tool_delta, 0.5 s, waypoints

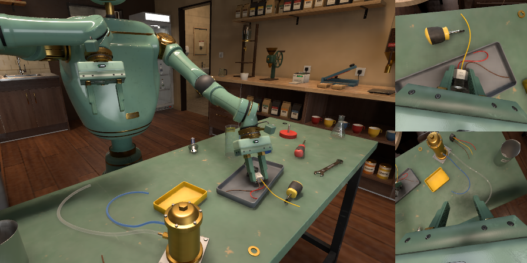R -237 139 570, 19 91 -37, -88 0 -47, 56. L 189 363 594, 17 87 -47, -95 1 -32, 31. Base. Camera 392, 0 34 94, 100 0 0

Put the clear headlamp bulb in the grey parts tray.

R500500500 L501500500500500500526 B500500500
